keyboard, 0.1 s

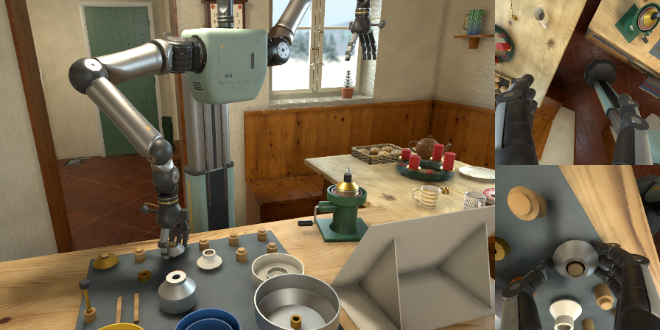R -237 574 948, 0 100 1, 23 -1 97, 69, tips 0 -46 145, 23 33 146, 0 40 146, -23 33 146. L 447 41 1484, 0 100 0, -77 0 -63, 126, tips 0 76 145, 23 -74 147, 0 -74 147, -23 -74 147. Base. Camera 607, -1 31 95, 100 2 0

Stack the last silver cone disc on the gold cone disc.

R> d4 r12 w1 x14
